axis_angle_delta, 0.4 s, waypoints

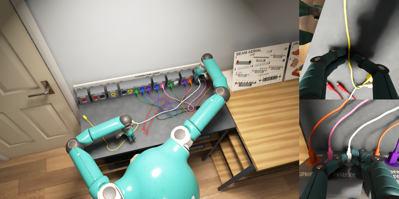R 361 -716 72, 5 -3 -100, 37 93 -1, 5, tips 0 -12 144, 12 11 147, -12 10 146. L 349 -62 16, 0 0 -100, 100 3 0, 16, tips 0 17 145, 12 -16 146, -12 -16 146. Base. Camera -154 212 1384, 39 -35 -85, -64 -77 2

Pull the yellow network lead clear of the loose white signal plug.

right position: 0.8 -0.2 0.0; rotation: -0.19 -0.94 0.27 1.0; gripper: 0.0; thumb: 0.0 2.9 -1.8; index: 0.0 -2.7 -1.4; middle: 0.0 -2.3 -1.2
left position: 1.0 -3.4 0.2; rotation: -0.02 0.10 0.99 5.6; gripper: 1.5; thumb: 0.0 0.0 0.1; index: 0.0 0.0 0.0; middle: 0.0 0.1 0.0
base: 0.0 0.0 0.0
